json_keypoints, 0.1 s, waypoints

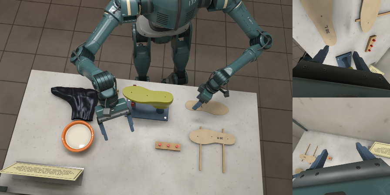R 626 -328 400, 70 12 -71, 17 -98 0, 90. L 458 84 102, 18 -38 -91, 75 -54 38, 76. Base. Camera 865 -302 1346, -35 10 -93, 17 98 4
{"right": {"points": [542.7, -342.5, 484.6, 616.5, -273.6, 399.5, 635.7, -382.1, 399.8]}, "left": {"points": [436.0, 129.6, 210.6, 494.0, 57.7, 120.1, 421.5, 109.6, 83.7]}, "base": [0.0, 0.0, 0.000]}

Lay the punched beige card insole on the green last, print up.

{"right": {"points": [542.0, -341.7, 484.3, 615.9, -272.9, 399.2, 635.1, -381.3, 399.4]}, "left": {"points": [438.5, 135.4, 202.5, 500.6, 76.5, 105.6, 425.2, 127.5, 74.2]}, "base": [-0.5, -0.1, -0.001]}
